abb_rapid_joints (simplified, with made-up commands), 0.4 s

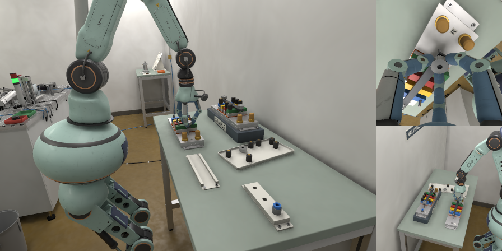R joints 8 13 133 2 26 166, 323 -49 82, 0 0 -100, -100 -7 0, 23, tips 0 -19 147, 17 10 147, -17 10 146. Torso joints 267. Base. Camera 125 -886 390, 22 91 -35, 97 -25 -4
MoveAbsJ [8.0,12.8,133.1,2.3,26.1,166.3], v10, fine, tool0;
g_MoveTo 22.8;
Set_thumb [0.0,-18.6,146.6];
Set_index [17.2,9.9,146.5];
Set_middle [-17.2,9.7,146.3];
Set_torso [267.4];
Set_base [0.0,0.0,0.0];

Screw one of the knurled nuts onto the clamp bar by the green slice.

MoveAbsJ [8.0,12.2,133.0,2.2,26.7,166.3], v10, fine, tool0;
g_MoveTo 28.1;
Set_thumb [0.0,-22.2,146.6];
Set_index [20.6,11.9,146.8];
Set_middle [-20.5,11.8,146.4];
Set_base [0.0,-0.1,0.0];
